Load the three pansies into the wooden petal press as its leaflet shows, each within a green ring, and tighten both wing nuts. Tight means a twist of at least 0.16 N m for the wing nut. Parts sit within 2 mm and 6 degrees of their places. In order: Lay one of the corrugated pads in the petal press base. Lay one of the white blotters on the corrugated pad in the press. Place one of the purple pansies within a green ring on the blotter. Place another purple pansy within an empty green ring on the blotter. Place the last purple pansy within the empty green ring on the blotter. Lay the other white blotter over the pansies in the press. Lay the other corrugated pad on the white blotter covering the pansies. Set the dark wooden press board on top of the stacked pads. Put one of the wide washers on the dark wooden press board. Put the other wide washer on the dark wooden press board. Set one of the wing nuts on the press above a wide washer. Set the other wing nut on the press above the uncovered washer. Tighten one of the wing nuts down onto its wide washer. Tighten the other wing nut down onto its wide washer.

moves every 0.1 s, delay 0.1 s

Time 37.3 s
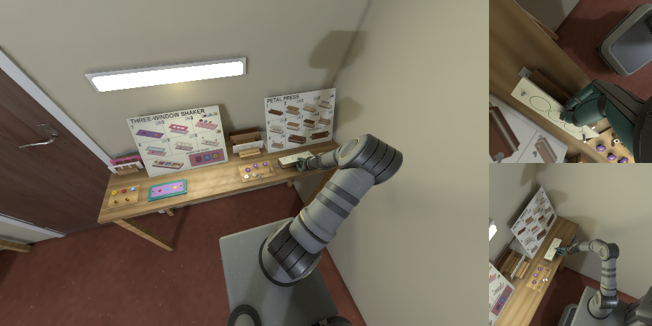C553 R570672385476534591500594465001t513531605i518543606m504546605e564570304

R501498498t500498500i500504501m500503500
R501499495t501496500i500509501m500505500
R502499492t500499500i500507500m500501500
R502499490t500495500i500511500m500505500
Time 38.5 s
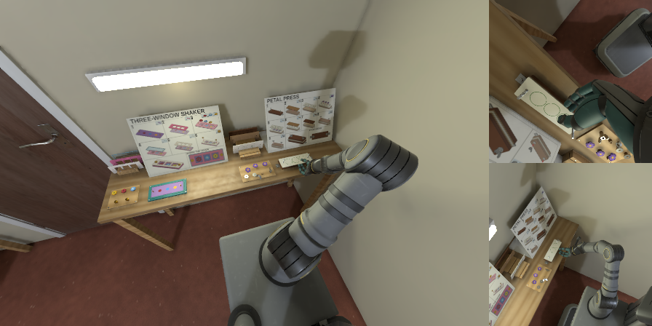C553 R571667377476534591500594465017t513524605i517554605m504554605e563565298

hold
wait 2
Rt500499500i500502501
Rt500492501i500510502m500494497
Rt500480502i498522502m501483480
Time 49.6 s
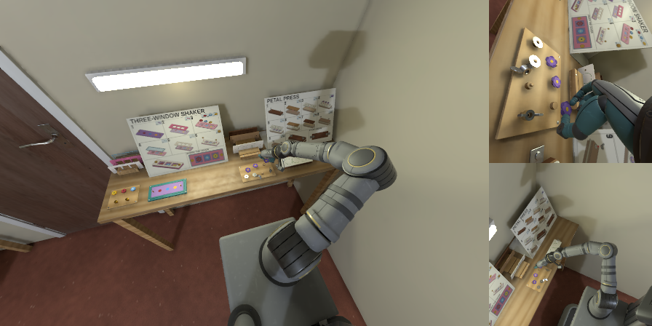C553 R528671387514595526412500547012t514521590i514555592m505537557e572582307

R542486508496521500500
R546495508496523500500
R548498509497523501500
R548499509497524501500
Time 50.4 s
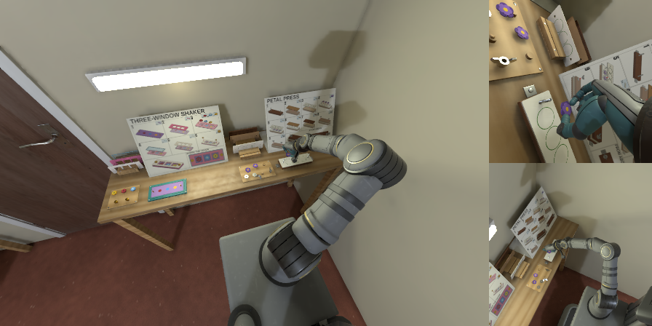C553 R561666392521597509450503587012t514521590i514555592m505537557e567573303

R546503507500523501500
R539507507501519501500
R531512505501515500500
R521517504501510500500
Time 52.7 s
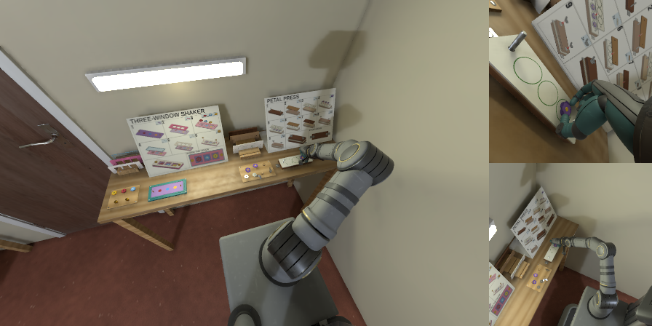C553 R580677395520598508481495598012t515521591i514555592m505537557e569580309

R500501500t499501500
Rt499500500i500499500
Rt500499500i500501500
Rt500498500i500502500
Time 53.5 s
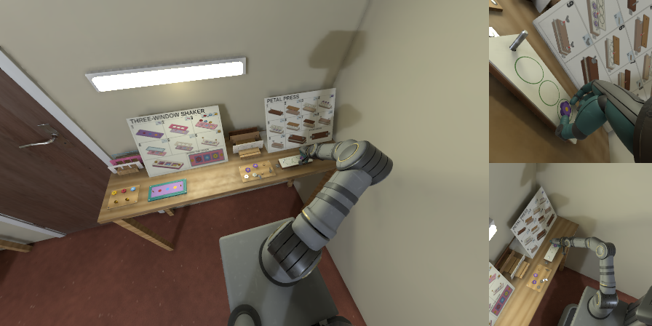C553 R580678395520598508481496598017t514518590i514558592m505537557e569580309

Rt499495500m500500504
hold
Rt499498500m500500502
Rt500499500
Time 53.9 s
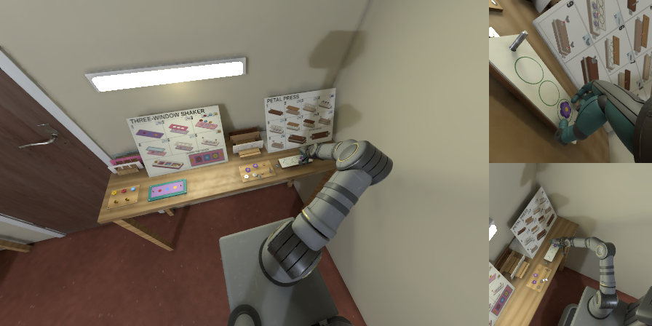C553 R580678395520598508481496598024t513513590i513563592m505537561e569580309

Rm500500501
Rt501500500
Rt500501500
hold
Rt500501500
R499494500500499500500t500499500i500502500
R497482500500498500500t500498500
R489471498499494499500t500499500
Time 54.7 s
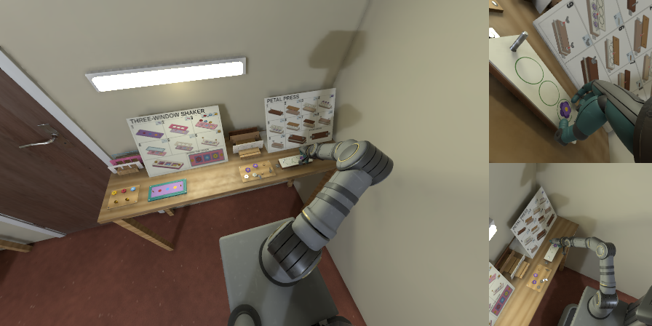C553 R579676395520598508480497598025t513513590i513564592m505537562e569579308

R475466496499488499500t500501500
R459471493498482498500t500502500
R447482491498478498500
R439492489498476497500
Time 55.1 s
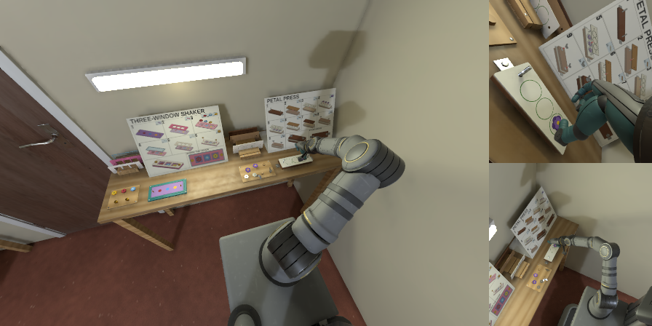C553 R570667393521597509466498594024t513513590i513564592m505537562e568574304

R436498489499475497500
R435500488499475497500
R436500488500475498500
R436500488501475499500
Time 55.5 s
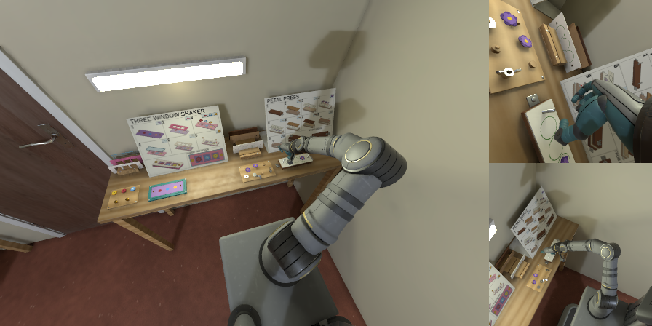C553 R549666389521597514441501581024t513514590i513564592m505537562e566571303

R437500488502475499500
R438502489502476499500
R440503489502476499500
R447508490502479500500
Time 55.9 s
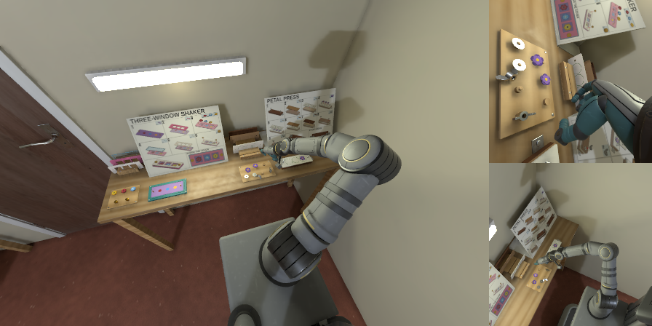C553 R528666385518596522420501560024t513514590i513564592m505537562e564571304

R459516492502484500500
R472522495502489500500
R483524497501493500500
R491520498501496500500
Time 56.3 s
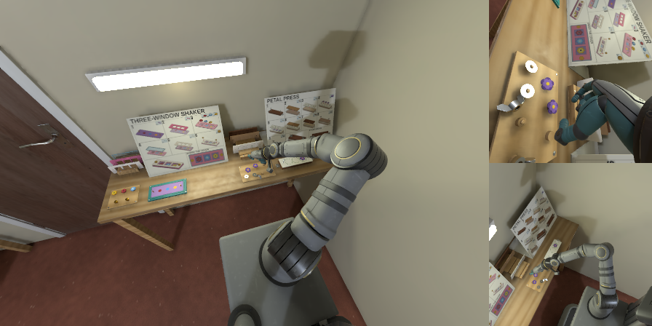C553 R514672383514595527410500544024t513514590i513564592m505537562e563574309

R496512499
hold
hold
hold
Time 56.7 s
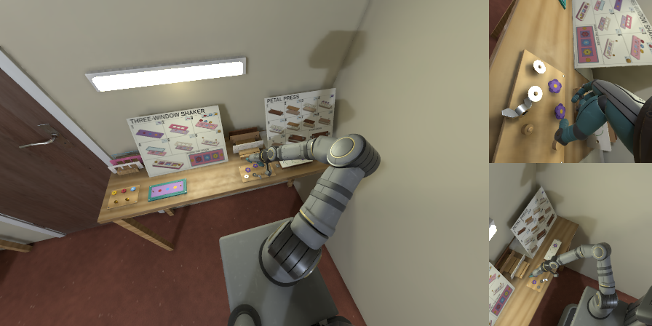C553 R512676382513595528409500542024t513514590i513564592m505537562e563578312

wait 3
R500505501
R500511502
R500514502
R500513502
R500508501
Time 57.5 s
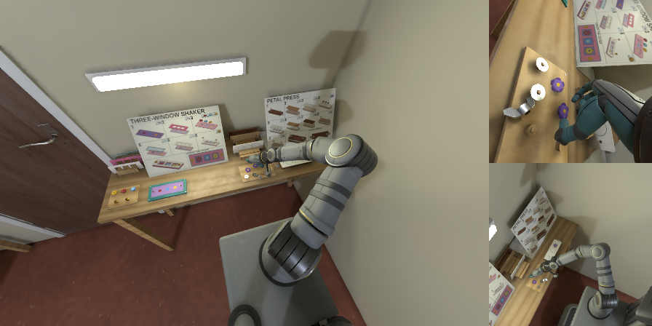C553 R513679383513595528409500542024t513514590i513564592m505537562e563580314

hold
hold
Rt500502500i500497499
Rt500504500i500495500
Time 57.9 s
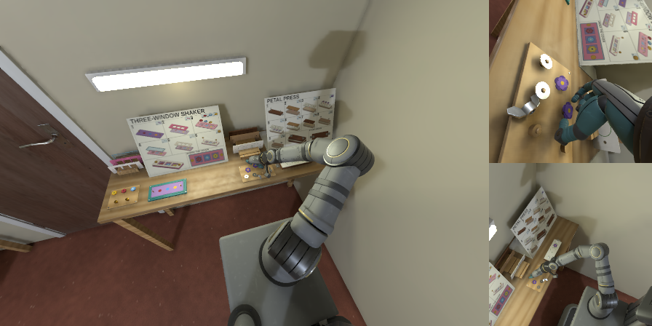C553 R512681383513595528409500542023t513514590i513564592m505537562e563581315

Ri501495500
Rt501503500i501495500
Rt501502500i501495500
Rt500502500i500495500
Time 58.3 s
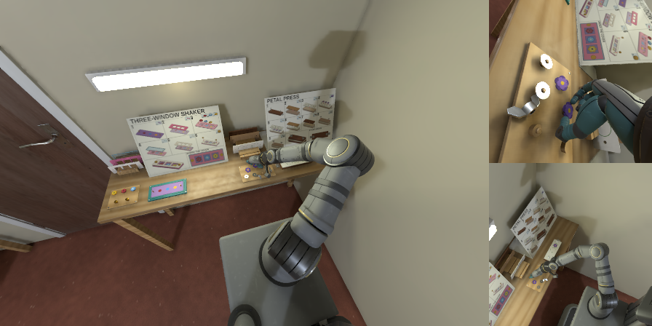C553 R512681383513595528409500542016t514518590i514558592m505537562e563580315

Rt500503500i500495500
Rt500501500i500499500
Rt500501499i500498498m500500499
Rm500500497
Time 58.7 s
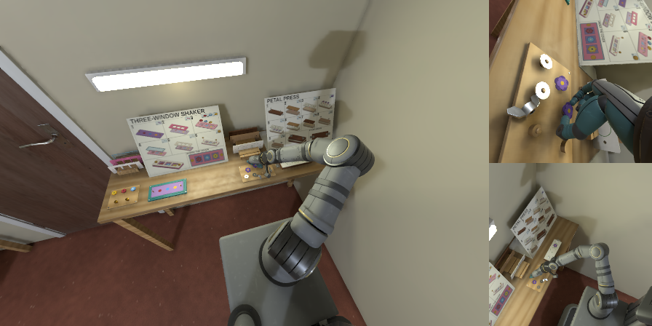C553 R512681383513595528409500542014t514519591i514555592m505537562e563580315

Rt500503499i500496499
R500498500i500497500m500500497
R500496500m500500498
R500494500m500500498
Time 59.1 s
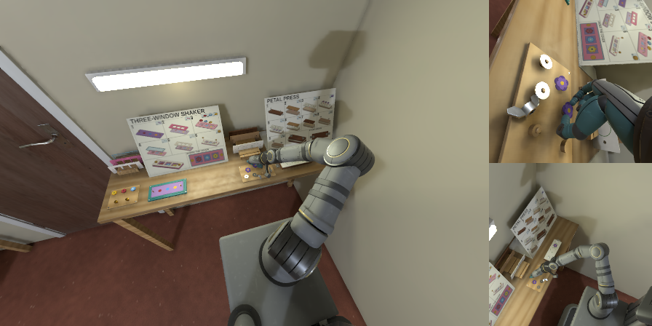C553 R512680383513595528409500542012t514521590i514555592m505537559e563580315

R500493501
R500494501
hold
hold
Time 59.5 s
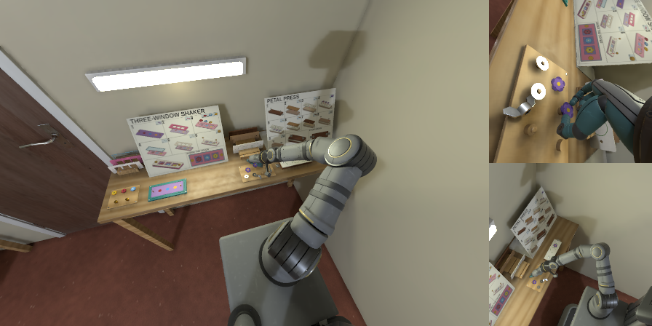C553 R513678383513595528409500542012t514521590i514555592m505537557e563579314

hold
R501489500
R505479501499500501500
R516468503497500502500
R530466505496501503500
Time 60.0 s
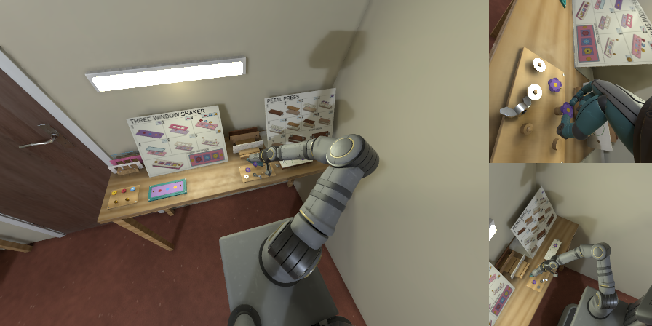C553 R513675383513595528409500542012t514521590i514555592m505537557e563578312

R546474508494502504500
R558486510493502505500
R565495511493502505500
R567499511492503505500
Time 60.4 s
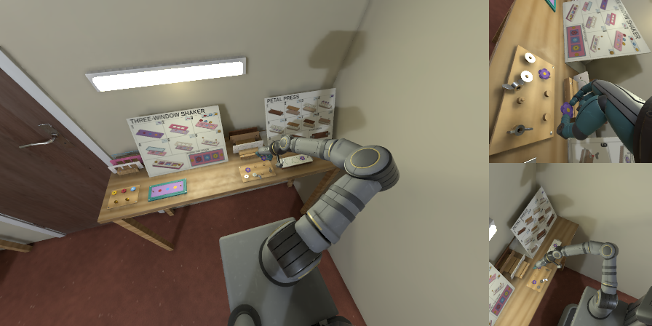C553 R529666386509597521410499544012t514521590i514555592m505537557e577584303

R567500511492503505500
R565500511492503505500
R562502511493503504500
R556505510493502503500
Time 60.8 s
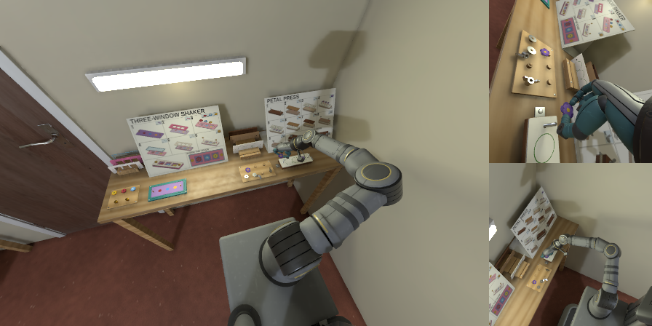C553 R548666389504599513412497547012t514521590i514555592m505537557e581591301

R543510508495502503500
R529514505496501502500
R518518503
R512520502
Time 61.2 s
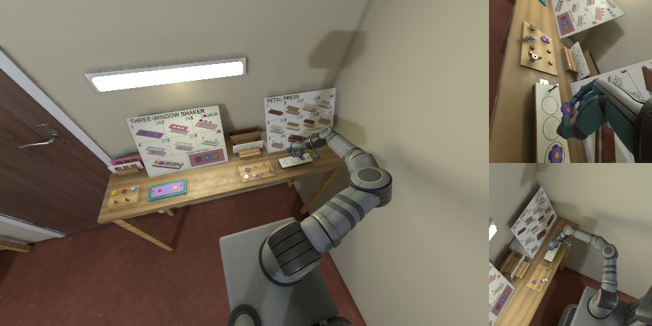C553 R564669391500600506413497549012t514521590i514555592m505537557e582599304

R508520502499501500500
R506518501
R503512501
hold
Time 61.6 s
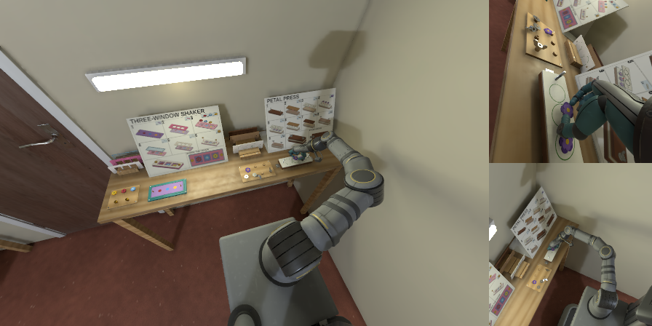C553 R568676392499600504413497549012t514521590i514555592m505537557e582605307

hold
hold
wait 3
R500501500500501500500
R500501500499502500500
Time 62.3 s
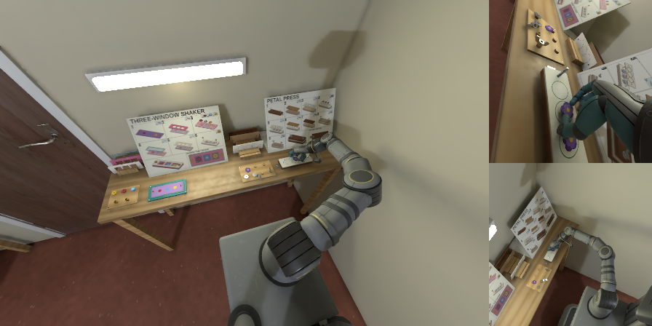C553 R568677392499600504413497550012t514521590i514555592m505537557e582605307

R500502500
hold
hold
hold
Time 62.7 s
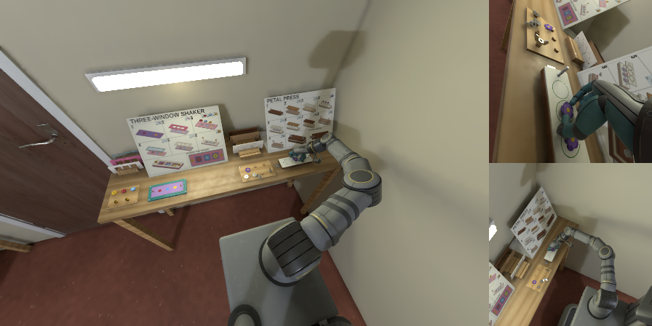C553 R568678392499600503414498551012t514521590i514555592m505537557e582605307

R500501500
R500502500501500499500
hold
Rt501500500
Rt501500500i500499500
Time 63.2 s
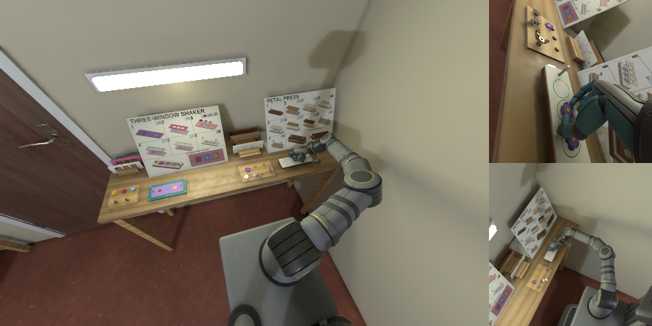C553 R568678392500600504414498551012t514521590i514555592m505537557e582605307

Rt500499500i500501500
Rt499499500i500502500
Rt499498500i500503500
Rt499497500i499503500
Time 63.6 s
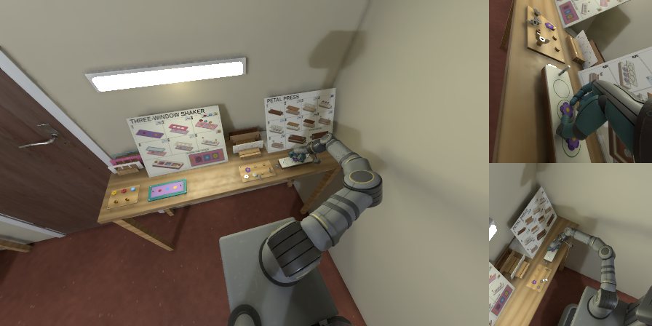C553 R568678392500600504414498551014t514520591i514556592m505537557e582605306

Rt499495500i499508500m500500501
Rt500497500i499508500m500500503
Ri499507500m500500504
hold
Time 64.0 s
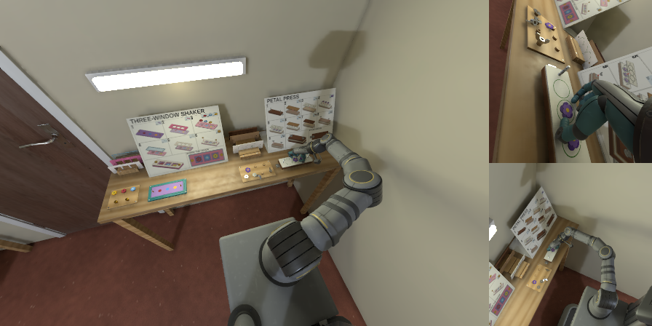C553 R568678392500600504414498551021t513516591i513563592m505537559e582605306

Rm500500502
Ri500501499
Ri500500499m500500501
Ri500499500
Ri500498500
Ri500498501
Ri500498500
R499494500t500498500i500501500
R497483500500499500500e502495495
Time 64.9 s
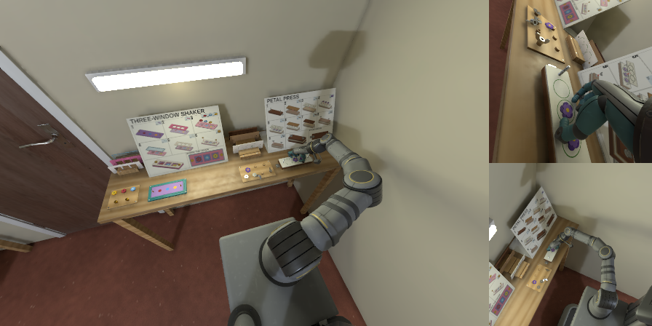C553 R568678392500600504414498551022t514516591i513564591m505537562e582605306

R489472498501496500500e502487494
R477465494503490500500
R461469490505485500500
R447481487506481500500
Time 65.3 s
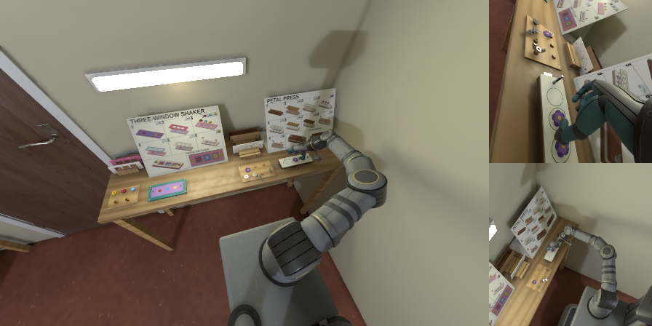C553 R564669391500600506411497545024t514514591i513565591m505537562e582600304

R438492485507480500500
R434498484507479500500
R433500483508479500500
R433500483508478501500
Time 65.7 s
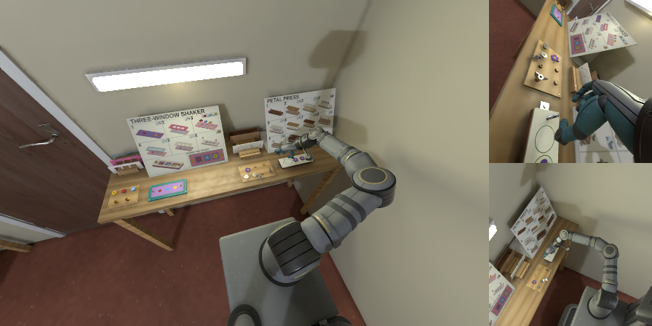C553 R546666387499599513404495526024t514514591i513565591m505537562e582597303

R434500483509478501500
R434500483509478502500e495506510
R436502484509480502500
R442505485508481502500
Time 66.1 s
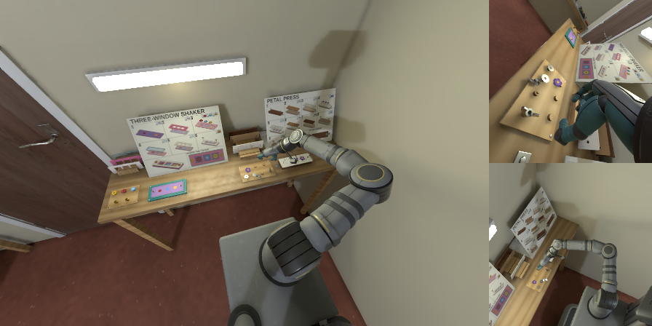C553 R521666381492597524400493497024t514514591i513565591m505537562e580597306

R452511488507484502500
R465518491505489502500
R478523494503493501500
R487524496502496501500
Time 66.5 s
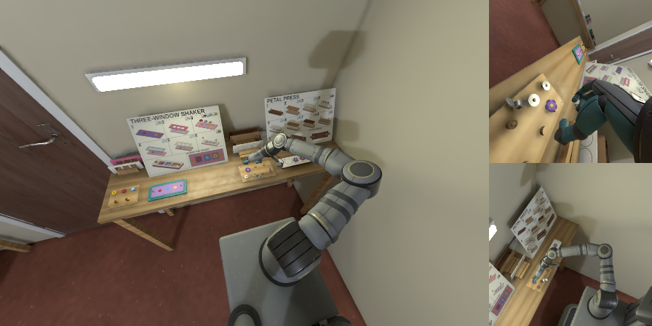C553 R505670377486595529403492479024t514514591i513565591m505537562e577601311

R493520498
hold
R499504500500499500500
hold
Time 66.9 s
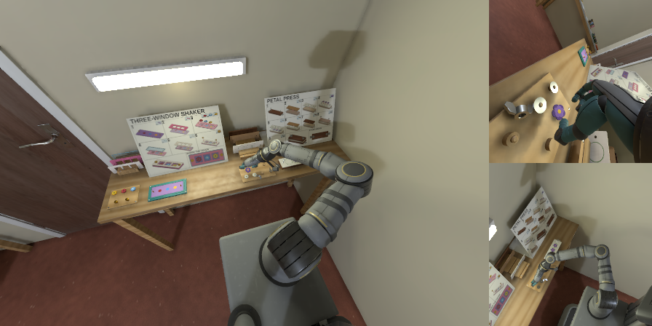C553 R502676376485594530403492476024t514514591i513565591m505537562e577603313

hold
hold
R500500500
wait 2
R499506501502498501500
R499512501503496501500
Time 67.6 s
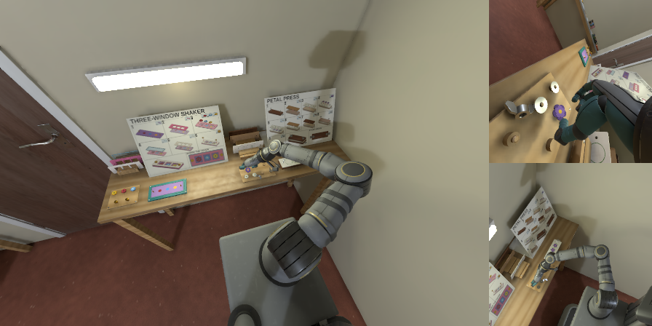C553 R502676376484594530403492475024t514514591i513565591m505537562e577604313

R499514502503496501500
R499513501
R500508501
hold
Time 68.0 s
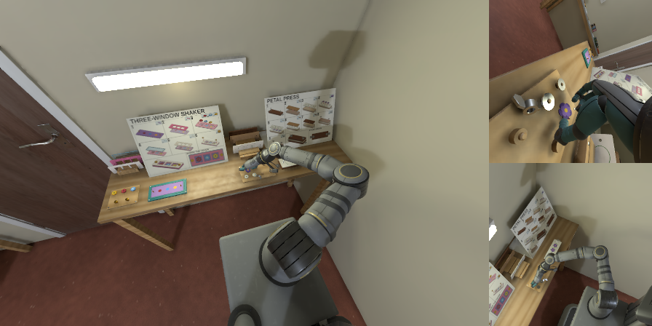C553 R502681376482593532405491471024t514514591i513565591m505537562e577608314

hold
Rt500502500i500497500
Rt500505500i500495500
hold
Ri501495500
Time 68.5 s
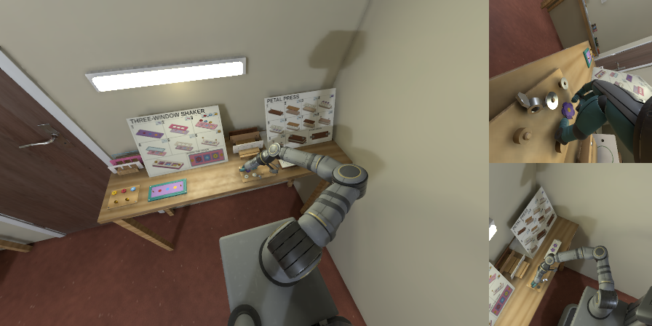C553 R502681376482593532405492471020t513517590i514562591m505537562e577608314

Ri501495500
Ri501495500
Rt501502500i501495500
Rt501499500i500499500
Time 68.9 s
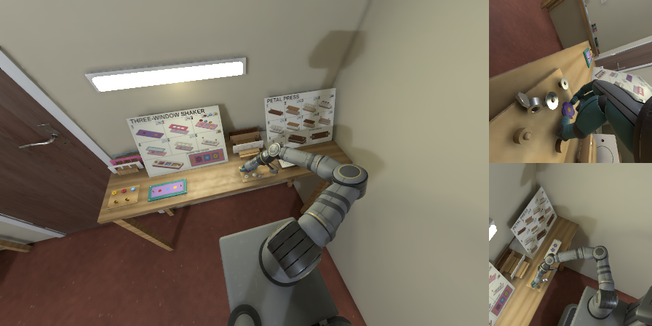C553 R502681376482593532405491471015t513519590i515557591m505537562e577608314

Rt501501499i500499499m500500498
R500498500t500501499m500500497
R500496501t500503499i500498499
R500493501i500498500m500500497
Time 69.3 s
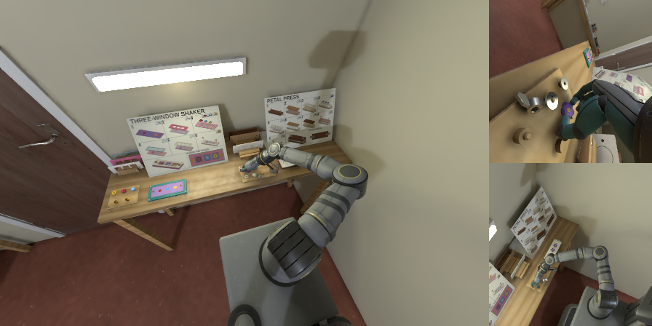C553 R502681376482593532405491471014t514519590i515556591m505537560e577608313

R500493500
R500494500
hold
hold
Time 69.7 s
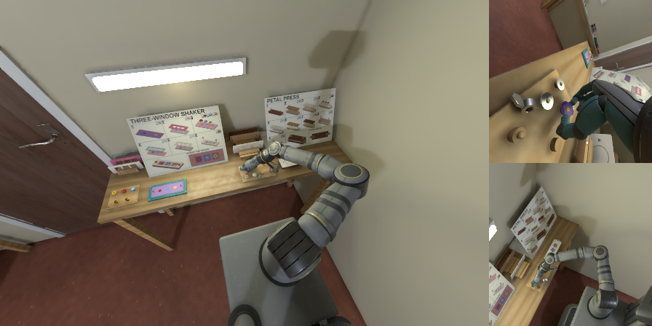C553 R502679376482593532405491471013t514520590i514556591m505537558e577607313

hold
R501490500499501500500
R503479501498503499500
R509468503496508498500
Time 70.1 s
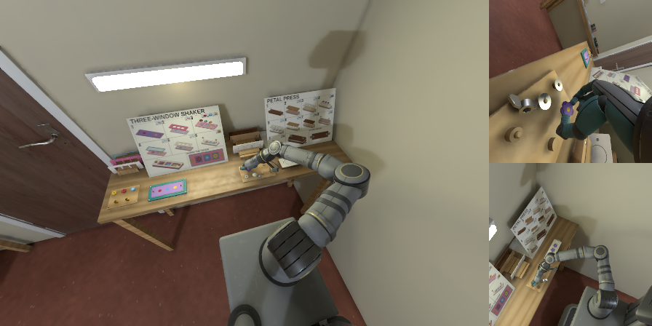C553 R502677376482593532404491472013t514520590i514556591m505537558e577606313

R515464504495512497500
R523472506493517496500
R529484507493519495500
R533494509492521495500
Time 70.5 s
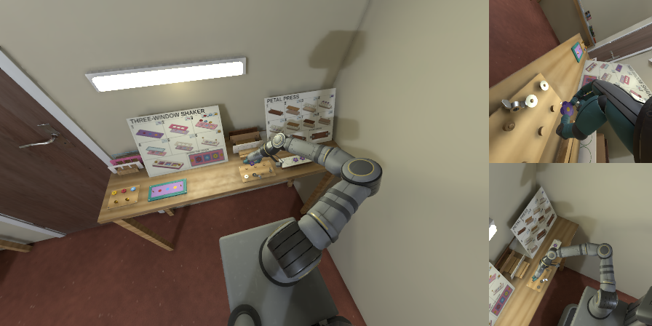C553 R508667378490596528401494487013t514520590i514556591m505537558e577597310

R534498509492521495500
R535499509492521496500
R534499509493521496500
R535499509493522496500
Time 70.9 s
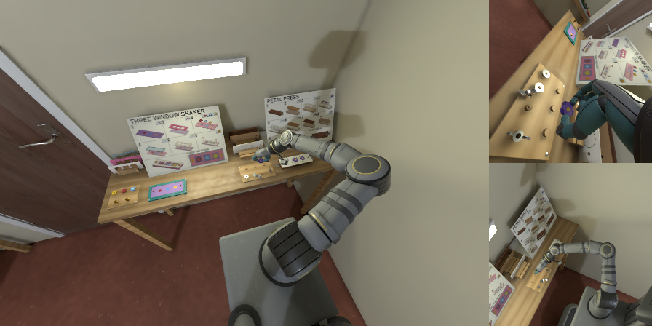C553 R520666380501598520401499512013t514520590i514556591m505537558e577590307

R535500509494522496500
R534500509494522496500e497488494
R534500509495522497500e497489495
R534499509496522498500
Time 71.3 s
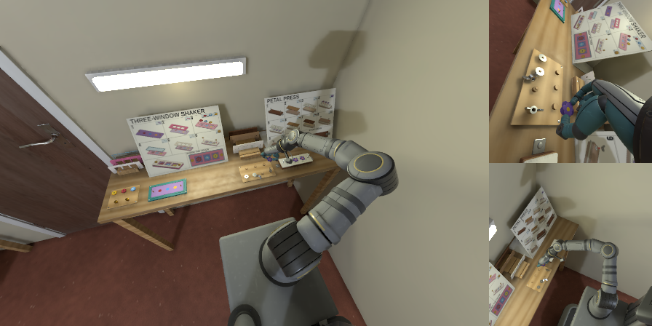C553 R532666383510599511407505537013t514520590i514556591m505537558e576584305

R535499509497523498500t499501500i501497499
R534500508497523498500
R534500508497523498500
R534502508497522499500
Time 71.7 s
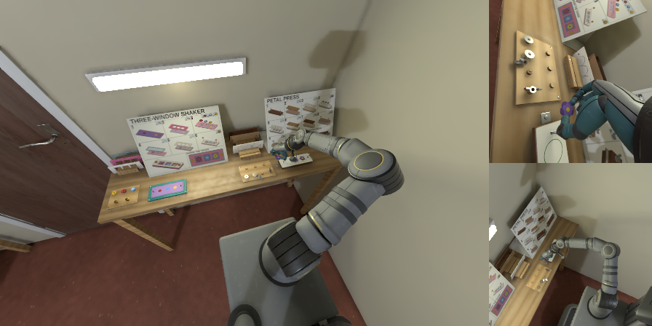C553 R544666386514599503420509560013t514520591i515555591m505537558e574581303

R533504509498522499500
R528510507498518499500
R523514506499515499500
R516519504499510499500
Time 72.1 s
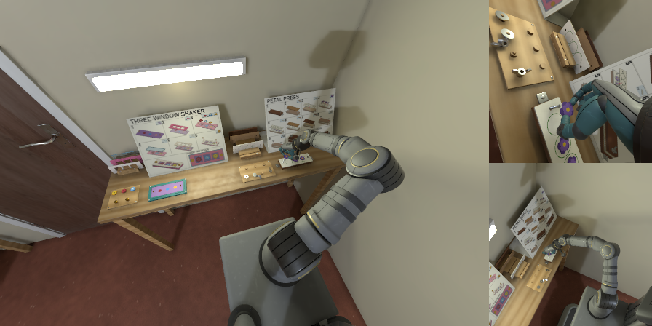C553 R555669388515599497438512578013t513520591i515555591m505537558e572579305

R511521503500507499500
R508521502500505499500
R505518501500504500500
R503512500
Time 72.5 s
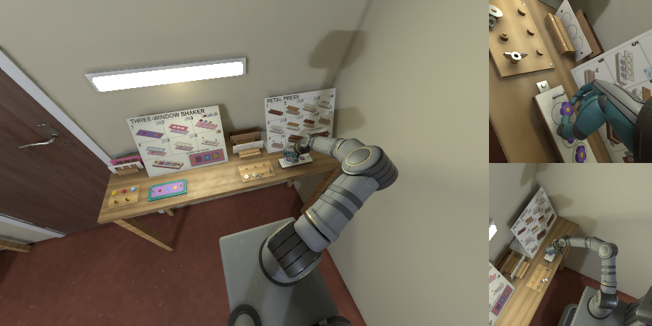C553 R558675389515599495444512582013t513520591i515555591m505537558e572581307

R501506500
hold
hold
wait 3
R500499501499502500500
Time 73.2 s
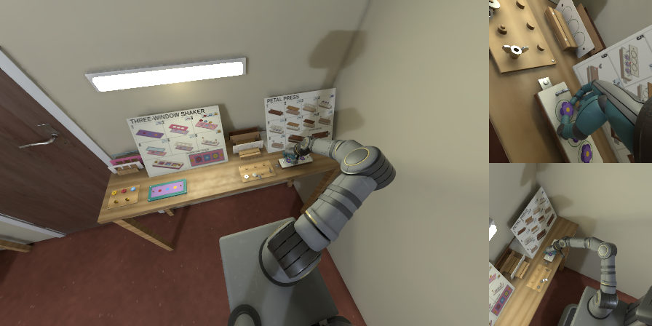C553 R559677389515599495445512583013t513520591i515555591m505537558e572583307

R501498501497505499500
R501497501497506499500
R501498501497505499500
hold
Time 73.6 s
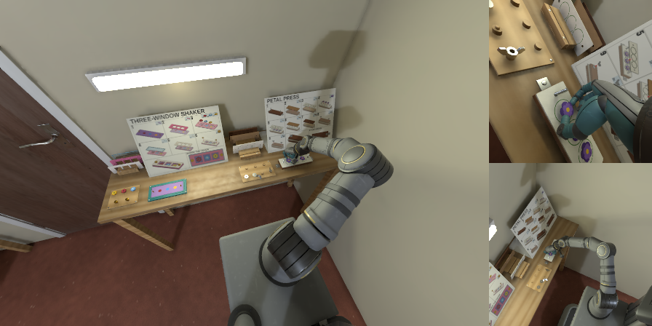C553 R559677389515598491450515585013t513520591i515555591m505537558e570581309

R500501500
hold
hold
hold
